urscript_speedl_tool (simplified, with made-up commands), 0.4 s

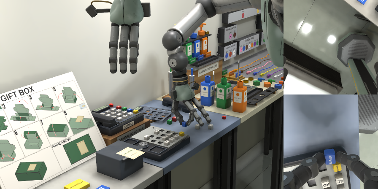R 143 668 1687, 10 99 -9, 73 -14 -67, 13, tips 0 -17 145, 23 95 135, 0 14 147, -23 95 135. L -39 271 1100, 0 100 0, 16 0 99, 126, tips 0 76 145, 23 -74 147, 0 -74 147, -23 -74 147. Base. Camera 743, -1 31 95, 100 3 0

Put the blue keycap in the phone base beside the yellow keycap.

right: speedl(in_tool([-0.093, -0.035, 0.005, -0.01, 0.03, -0.19]), a=5)
right: rq_move(255)
right: set_thumb([0.000, 0.000, 0.000])
right: set_index([0.000, -0.002, 0.003])
right: set_middle([0.000, 0.000, 0.000])
right: set_ring([0.000, 0.000, 0.000])
left: speedl(in_tool([0.001, -0.003, 0.001, 0.00, 0.00, 0.00]), a=5)
left: rq_move(0)
left: set_thumb([0.000, 0.000, 0.000])
left: set_index([0.000, 0.000, 0.000])
left: set_middle([0.000, 0.000, 0.000])
left: set_ring([0.000, 0.000, 0.000])
set_base([0.000, 0.000, 0.000])
